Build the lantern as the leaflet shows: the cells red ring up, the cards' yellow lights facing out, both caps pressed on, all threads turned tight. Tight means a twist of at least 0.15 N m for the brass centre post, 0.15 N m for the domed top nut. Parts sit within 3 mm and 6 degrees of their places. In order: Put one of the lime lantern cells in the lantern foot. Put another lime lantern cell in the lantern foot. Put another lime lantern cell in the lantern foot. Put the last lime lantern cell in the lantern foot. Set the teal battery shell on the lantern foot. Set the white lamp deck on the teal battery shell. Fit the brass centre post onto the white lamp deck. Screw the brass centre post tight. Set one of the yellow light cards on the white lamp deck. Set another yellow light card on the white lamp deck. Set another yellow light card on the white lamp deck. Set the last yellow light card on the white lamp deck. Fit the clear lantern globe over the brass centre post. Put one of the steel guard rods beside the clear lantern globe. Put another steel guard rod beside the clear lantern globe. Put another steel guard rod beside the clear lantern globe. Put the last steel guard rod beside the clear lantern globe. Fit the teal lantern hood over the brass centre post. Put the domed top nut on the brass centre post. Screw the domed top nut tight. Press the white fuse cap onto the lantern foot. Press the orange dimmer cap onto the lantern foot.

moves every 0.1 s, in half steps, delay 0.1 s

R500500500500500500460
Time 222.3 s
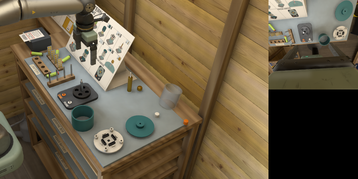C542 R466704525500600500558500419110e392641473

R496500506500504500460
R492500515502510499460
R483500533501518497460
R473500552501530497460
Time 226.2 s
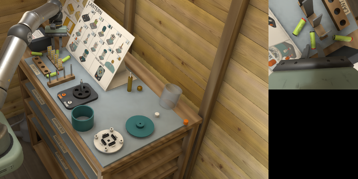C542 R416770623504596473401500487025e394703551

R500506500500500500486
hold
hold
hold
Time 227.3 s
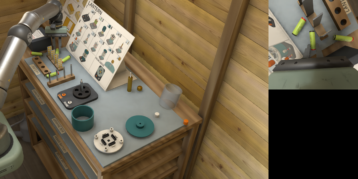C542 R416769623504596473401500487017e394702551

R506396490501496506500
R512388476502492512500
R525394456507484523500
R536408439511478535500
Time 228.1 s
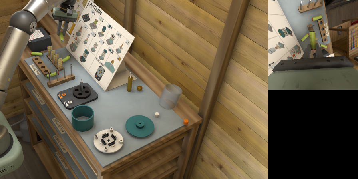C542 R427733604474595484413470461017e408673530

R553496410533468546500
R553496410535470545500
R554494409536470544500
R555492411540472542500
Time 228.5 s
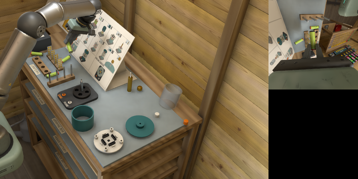C542 R438731583444583497439457433017e421665512

R555492411542476542500
R554492409543478541500e570520439
R557492410545480540500
R557494410547482539500
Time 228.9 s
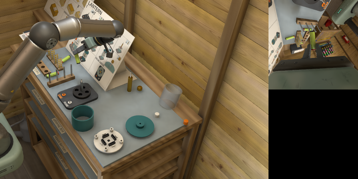C542 R450729563421560508467468411017e436667498

R551504420544486533500
R543518431537490528500
R531546450526494520500
R519572472515498512500
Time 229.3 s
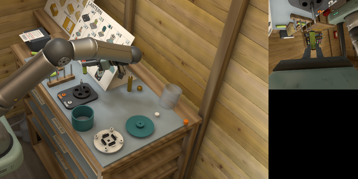C542 R462730545407534515482493402017e449675487

R508582489507498505500
R503580496
R499556498
R500530500
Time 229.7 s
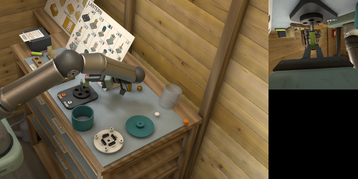C542 R464747541405527516484500401017e457685486

R500514500
R500508500
R500504500
hold
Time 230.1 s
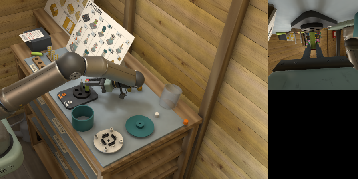C542 R464751541405528516484500401017e458687487

hold
R498500501
hold
R500500500
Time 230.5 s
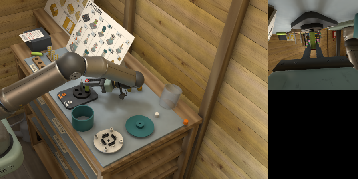C542 R464752541405528516484500401017e458687487

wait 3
R500502500
R500506500
R500508500503500501500
R500508500
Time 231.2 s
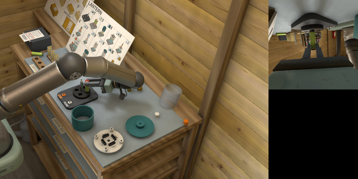C542 R464753541405527516484500401017e458688487

R500508500500500500500
R500510500
R501512502
R501510502
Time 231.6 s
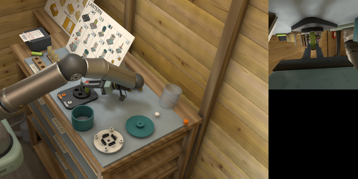C542 R464755541405527516484500401017e459689487

R503510501
R503510501
hold
R501502502
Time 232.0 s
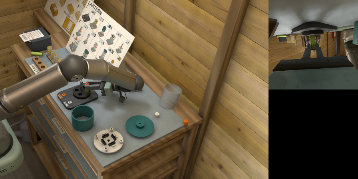C542 R464756541405527515484500401017e459690487

hold
hold
R500500500500500500500
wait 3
R500500500500500500510
R500500500500500500508
hold
hold
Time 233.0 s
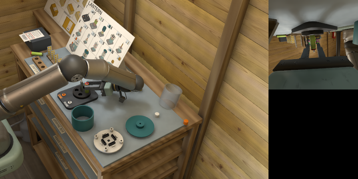C542 R464756541405527515484500401025e459690487

hold
R501500502
R501496502
R500488500
R500472500
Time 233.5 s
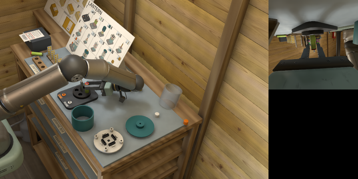C542 R464756541405527515484500401025e459690487

R500448500
R496430502501500497500
R487428509500500491500
R473438523498500483500
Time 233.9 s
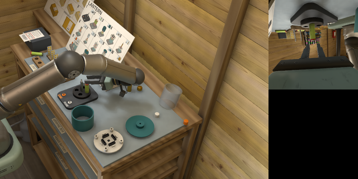C542 R464746541405528516484501401025e456684486

R456460541496502471500
R438484554497502459500
R426500565497502450500
R421508570494502445500
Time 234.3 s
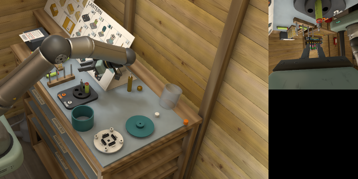C542 R455736550414548515483502401025e443669488

R422510572495502442500
R422510572496502444500
R422508572496502444500
R423506573495502442500
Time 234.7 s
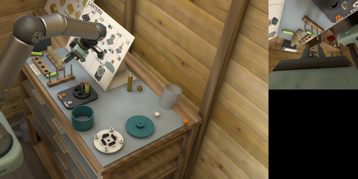C542 R437739566442580514484505401025e421654492

R425504572498502443500
R425504572498502443500
R425502572498502443500
R426500574498502443500
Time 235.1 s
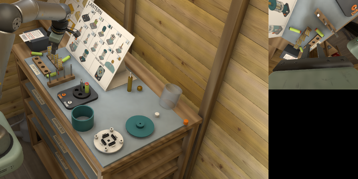C542 R420740582482598511485508401025e402649496

R425498572498502443500
R425498572498502443500
R425498572498502443500
R427502569498502445500
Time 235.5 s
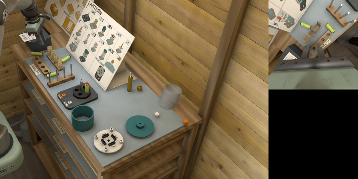C542 R403739598526596509489512401025e387652509

R435514563498502449500
R447532550499502458500
R464556534500502473500
R481566519499500485500e477544543
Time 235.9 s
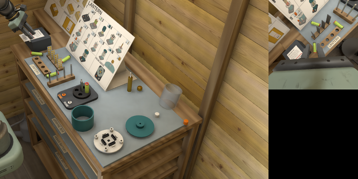C542 R389743612560580506492514401025e371664526

R495552507499500494500
R500532500
R499514498
R500506500
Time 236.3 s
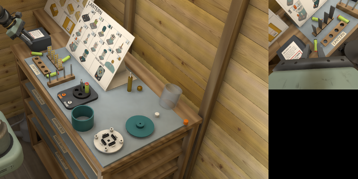C542 R386754615565576506493514401025e368670532

hold
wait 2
R499500498
R499502498
R498514501
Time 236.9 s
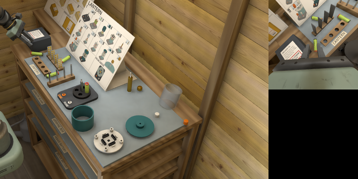C542 R386755615565576506493514401025e368671532

R498530501
R500552500
R500566500
R500558500
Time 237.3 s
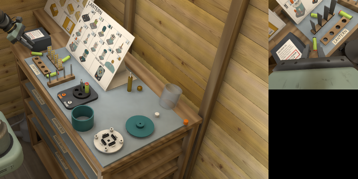C542 R386761615565576506493514401025e367673535

R500536500
R500518500
R498508501500500500486
hold
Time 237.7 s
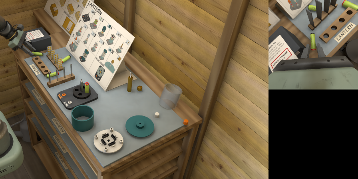C542 R386771615565576506493514401025e366677537

hold
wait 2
R500500500500500500493
R500496500
R500488500
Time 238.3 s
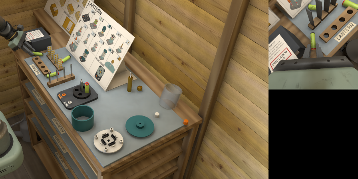C542 R386771615565576506493514401017e366677538

R500474500
R500448500
R502422499
R508404494494496501500
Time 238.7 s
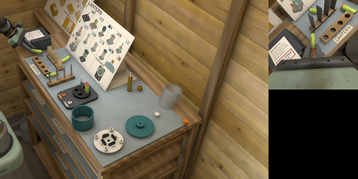C542 R386764615565576506493514401017e367674535

R517396485486492503500
R533400472476486506500
R547416460464480509500
R558442450456476511500
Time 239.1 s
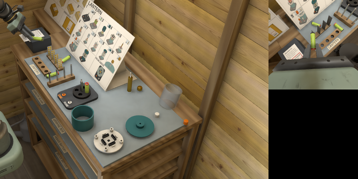C542 R390742611562578502499503400017e371665527

R566466444451472514500
R566486441451468518500
R566498441450468521500
R566500441451468523500e551494485
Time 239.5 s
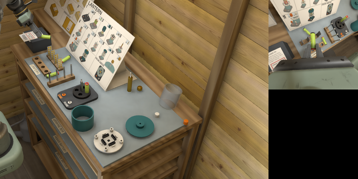C542 R404733599554583486522470407017e381659521

R566502441454466524500e551496485
R568500440455466526500
R566498441456468527500
R566500441457468529500
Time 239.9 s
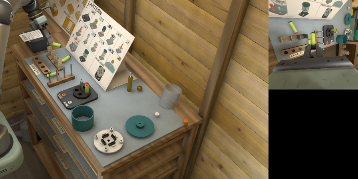C542 R418733586544584469552448432017e392658517

R566500441457468531500
R565498442459468534500
R565498442460468536500
R566498441463470537500
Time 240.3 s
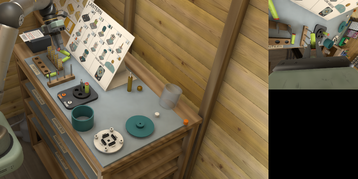C542 R433733572533581451578447466017e401659515

R567500443464470539500
R566506441465470541500
R566518444466472542500
R559538449470476538500
